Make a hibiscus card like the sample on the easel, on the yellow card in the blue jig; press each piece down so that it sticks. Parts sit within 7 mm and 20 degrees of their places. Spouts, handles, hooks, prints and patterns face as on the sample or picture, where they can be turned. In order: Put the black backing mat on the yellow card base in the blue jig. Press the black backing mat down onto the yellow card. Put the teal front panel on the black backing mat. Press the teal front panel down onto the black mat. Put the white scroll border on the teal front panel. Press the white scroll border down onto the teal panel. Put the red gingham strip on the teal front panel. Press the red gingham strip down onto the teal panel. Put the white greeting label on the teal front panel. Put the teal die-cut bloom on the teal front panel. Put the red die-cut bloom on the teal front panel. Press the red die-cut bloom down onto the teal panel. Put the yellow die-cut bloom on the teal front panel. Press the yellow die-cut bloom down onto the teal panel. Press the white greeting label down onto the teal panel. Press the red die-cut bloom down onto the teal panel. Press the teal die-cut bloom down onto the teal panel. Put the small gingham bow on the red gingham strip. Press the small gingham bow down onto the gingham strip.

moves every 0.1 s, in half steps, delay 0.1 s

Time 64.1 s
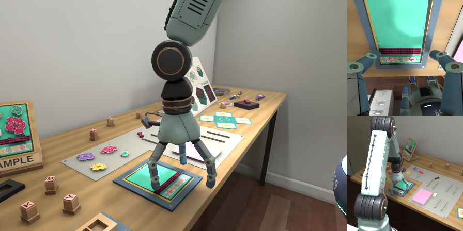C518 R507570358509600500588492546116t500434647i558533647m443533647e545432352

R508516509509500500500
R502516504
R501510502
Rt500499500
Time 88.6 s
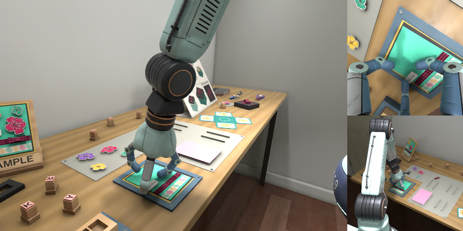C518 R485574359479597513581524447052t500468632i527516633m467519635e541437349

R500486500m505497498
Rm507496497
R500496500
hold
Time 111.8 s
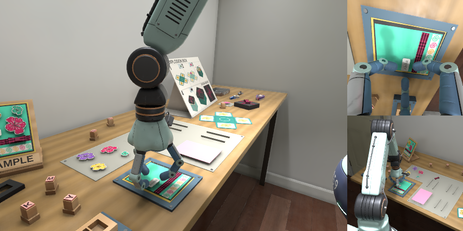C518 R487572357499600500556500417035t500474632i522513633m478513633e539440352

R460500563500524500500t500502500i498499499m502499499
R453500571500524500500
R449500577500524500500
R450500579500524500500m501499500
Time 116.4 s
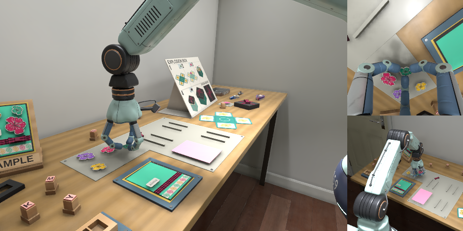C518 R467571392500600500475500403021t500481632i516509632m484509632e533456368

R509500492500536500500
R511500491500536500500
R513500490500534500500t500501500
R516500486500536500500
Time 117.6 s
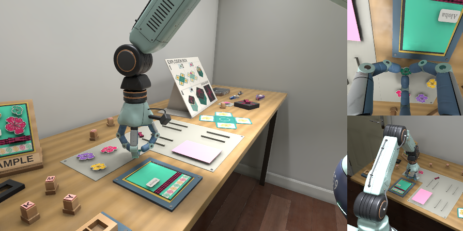C518 R477571383500600500411500455021t500481632i516509632m484509632e537448365

R516500486500536500500
R516500486500536500500
R516500486500534500500
R519500487500534500500
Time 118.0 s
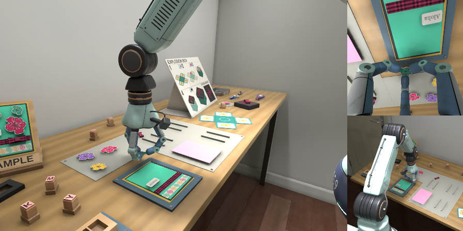C518 R480571381500600500403500477021t500481632i516509632m484509632e538445363

R517500488500536500500
R514502487499536498500
R512502488499534498500
R509502492500536500500i499500500
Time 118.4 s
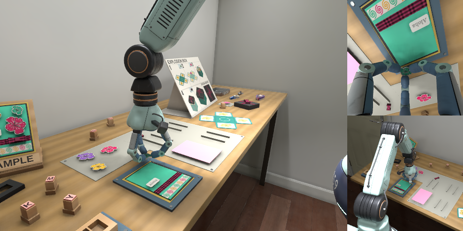C518 R484571378500600500400500504021t500481632i516509632m484509632e539443362

R507504495500536500500
R507504495500534500500
R505504496500532500500m501499499
R505504496500520500500
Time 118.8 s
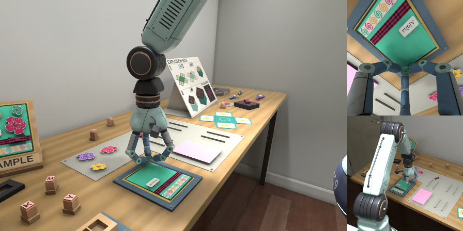C518 R485572377500600500404500529021t500481632i516509632m484509632e539443362

R505506498
R505506498
R505504496500500500500m501500500
R503502497i498499499
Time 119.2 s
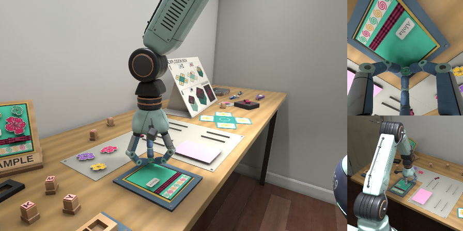C518 R486573376500600500406500535021t500481632i516509632m484509632e539443362

hold
hold
R500506500i499499499
R500512500
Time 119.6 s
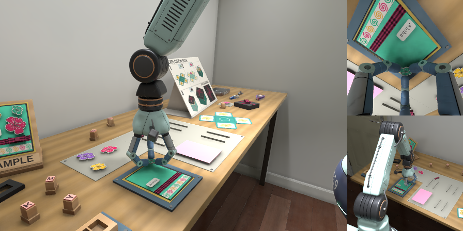C518 R487574376500600500406500535021t500481632i516509632m484509633e539443362

R500514500
R500512500
hold
hold
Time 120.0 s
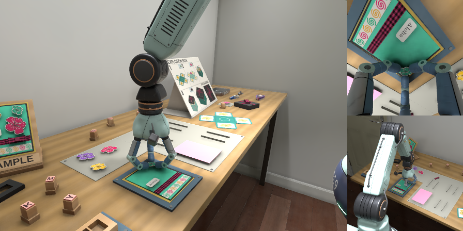C518 R487576376500600500406500535021t500481632i516509632m484509633e538445362

hold
Ri499500500
Ri499500500m501500500
Rt500498500i502501500m498501500
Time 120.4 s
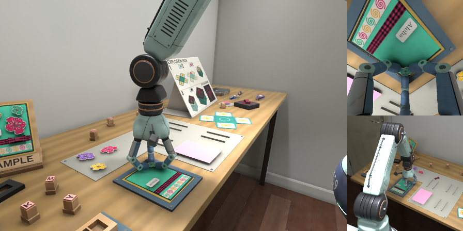C518 R487576376500600500406500535021t500481632i516509632m484509633e538445362

Rt500496500i504502500m496502500
Rt500496500
Rm497502500
Ri501501500
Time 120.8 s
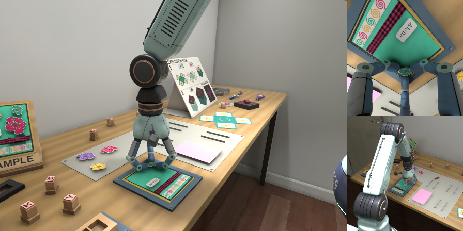C518 R487576376500600500406500535028t500478632i519511632m481511633e538445362

hold
hold
hold
R499498498
R500490500
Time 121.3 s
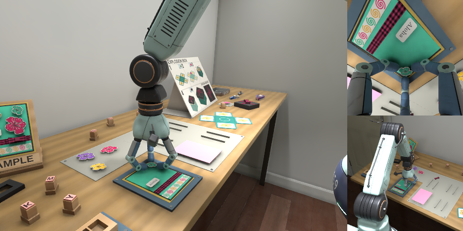C518 R487576376500600500406500535030t500477632i520511632m480512633e538445362

R500486500
R500486500
R500488500
R500494500
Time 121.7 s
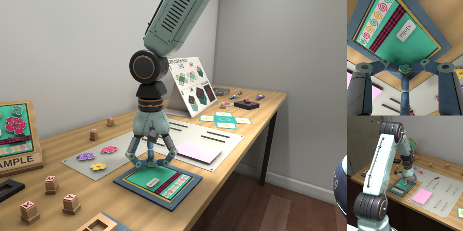C518 R487573376500600500406500535030t500477632i520511632m480512633e539443361

hold
hold
R486500508500486500500t500491500i508505500m492504500
R471500519501470502500
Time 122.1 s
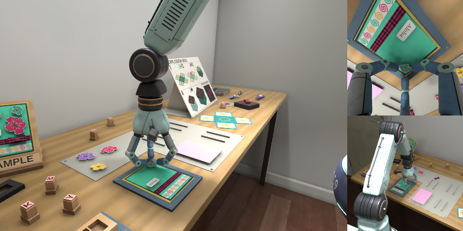C518 R486573376500600500405500531033t500475632i521512632m479512633e539443362

R455500533501466502500m493504500
R443498540500466500500
R434498544500466500500
R431500546500466500500t500500501
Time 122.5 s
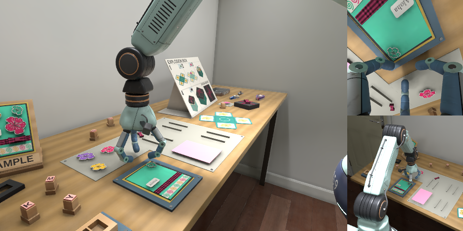C518 R474573384500600500400500506048t500468632i528516632m472516633e535451365

R430500548500466500500
R431500548501466502500
R436500543501466502500
R442500541501466502500
